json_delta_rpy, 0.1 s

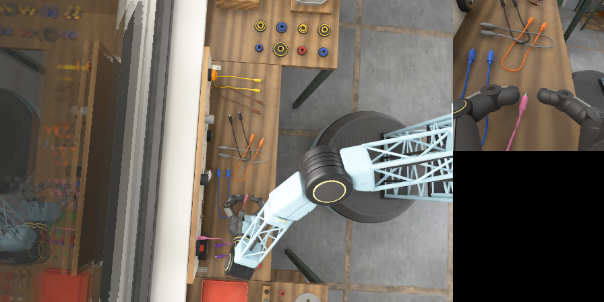R 706 163 47, -11 -78 -62, -99 5 12, 24, tips 0 -25 158, 30 124 157, 0 22 160, -30 125 157. Base. Camera 793 118 1467, 0 -9 -100, -100 -3 1

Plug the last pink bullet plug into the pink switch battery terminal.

{"arm": {"position": {"x": 0.7, "y": 3.8, "z": -6.4}, "rotation": {"roll": 0.4, "pitch": 0.1, "yaw": -1.6}, "grip": 0.16}}
